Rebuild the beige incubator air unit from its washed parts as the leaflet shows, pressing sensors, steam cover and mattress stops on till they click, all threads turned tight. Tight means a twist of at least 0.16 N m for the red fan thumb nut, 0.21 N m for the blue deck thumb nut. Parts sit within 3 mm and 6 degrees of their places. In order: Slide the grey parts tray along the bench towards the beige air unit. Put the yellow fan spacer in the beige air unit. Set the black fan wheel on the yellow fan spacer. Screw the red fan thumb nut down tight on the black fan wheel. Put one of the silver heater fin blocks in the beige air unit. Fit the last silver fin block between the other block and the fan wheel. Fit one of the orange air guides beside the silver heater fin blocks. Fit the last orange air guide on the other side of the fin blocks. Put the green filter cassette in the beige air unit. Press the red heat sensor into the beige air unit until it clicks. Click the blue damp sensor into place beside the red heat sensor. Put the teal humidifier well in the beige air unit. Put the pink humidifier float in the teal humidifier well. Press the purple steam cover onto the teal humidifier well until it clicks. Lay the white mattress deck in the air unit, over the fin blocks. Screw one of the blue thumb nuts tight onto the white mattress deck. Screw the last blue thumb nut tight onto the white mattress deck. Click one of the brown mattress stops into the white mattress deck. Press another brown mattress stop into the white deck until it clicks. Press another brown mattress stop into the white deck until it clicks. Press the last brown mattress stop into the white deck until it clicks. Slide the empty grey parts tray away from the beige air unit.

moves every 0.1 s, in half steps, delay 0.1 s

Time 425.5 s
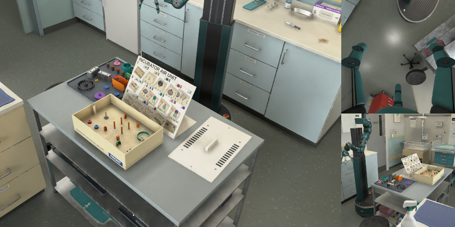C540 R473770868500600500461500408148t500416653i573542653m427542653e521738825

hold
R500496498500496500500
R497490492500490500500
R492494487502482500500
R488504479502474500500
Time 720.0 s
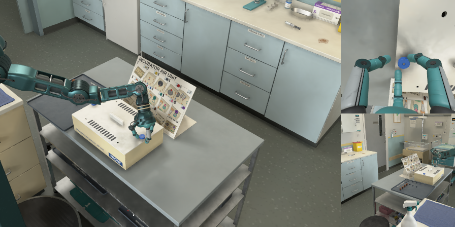C540 R478795559499600500462499593042t500472652i528516653m476514653e407737566

R461504490
R445502474m499501500
R440502468
R475502471t500505499
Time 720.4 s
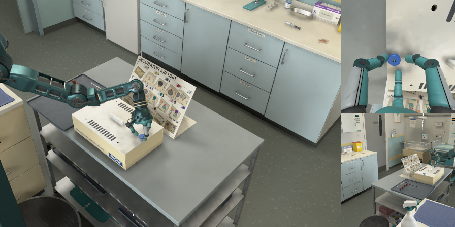C540 R474795561501600500462501592042t500468653i524514652m476514653e402748566

R521502468
R550502462t500501500
R554502462
R536502494t500499500m504498499
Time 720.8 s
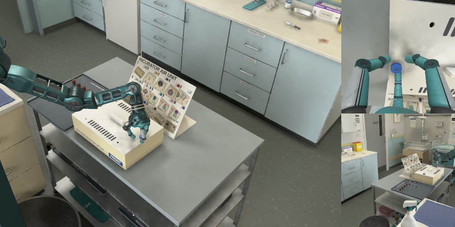C540 R474795555500600500462500592041t500472652i524514652m472516653e403746563

R516502534i501500500
R507500564
R504500572
R491502543m499500500
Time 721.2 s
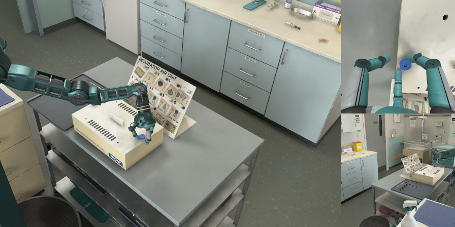C540 R478795557499600500462500593043t500471652i528516653m476514652e407737565

R468504502
R447502476
R436502469
R462502468t500505499
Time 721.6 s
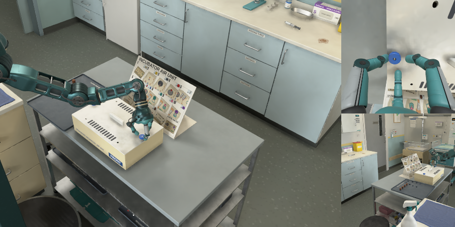C540 R475795561501600500462501592043t500467653i524514652m476514652e402746567

R511502469t500504499
R544502465t500501500
R556502460
R540502481
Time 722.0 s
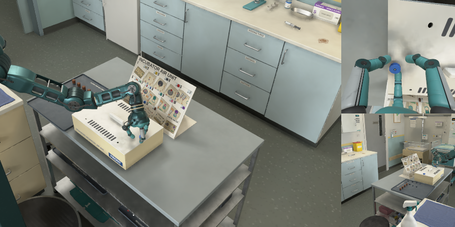C540 R473795556500600500461500592041t500473652i524514652m473516653e402747563

R521500524m502499500
R508500557
R508500572m500500501
R496502553
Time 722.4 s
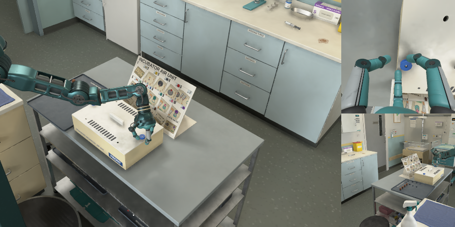C540 R478795556499600500462500593042t500472652i528516653m476514652e407738565

R475502513i496498499
R452504481i499499500
R438502471
R450502469
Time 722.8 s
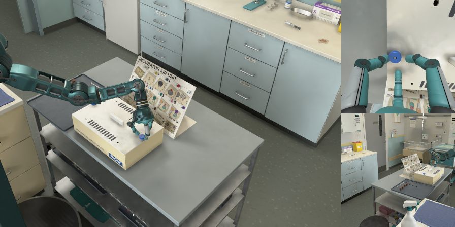C540 R476795562501600500462501592042t500469653i524514652m476514653e403745567

R495502470t500504499
R536502466
R556502460t500500499
R547502471t500499500m502499499
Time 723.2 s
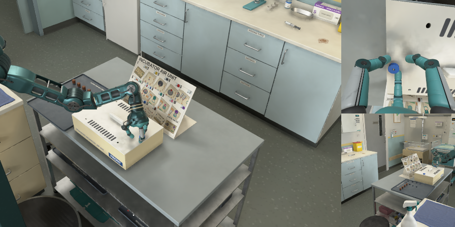C540 R472795556500600500461500592041t500472652i524514653m473515653e402748564

R525502511m503499499
R511502549
R508502570
R501502564
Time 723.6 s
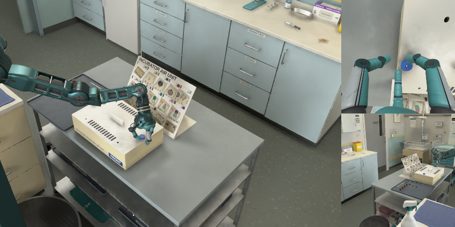C540 R479795555499600500462500593041t500471652i526515653m476514652e407738564

R481502528i495497499m499500500
R458504489i498499499
R443502472
R442502466
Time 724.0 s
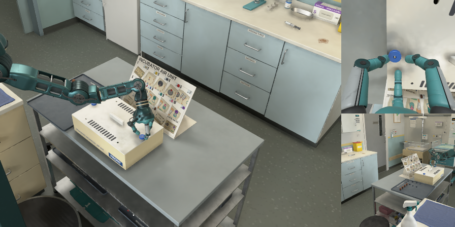C540 R477795563501600500462501592041t500469653i524514652m476514652e404744567

R478500468t500506499i501501501
R519500470t500510498
R544500465t500509498
R547502467
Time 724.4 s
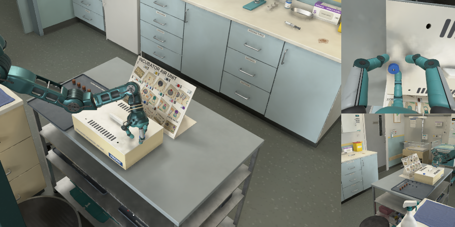C540 R473795556500600500461500592042t500472653i524514653m472516653e403746563

R518502500t500499500m504497500
R492500533500488500500
R484500536500450498500
R490500521500414500500
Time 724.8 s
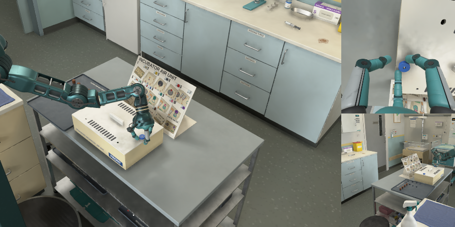C540 R477795555500600500460500592038t500473652i524514652m476514652e404744564

R496502504500398500500t500499500m499501500
R502502498500406500500
R502500496500444498500
hold
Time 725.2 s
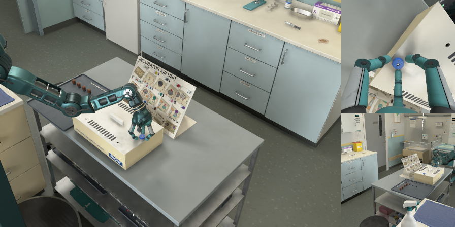C540 R475795558500600500411500545039t500472652i524514653m476514652e396756560

R500500502
R500500502500500500500
hold
hold
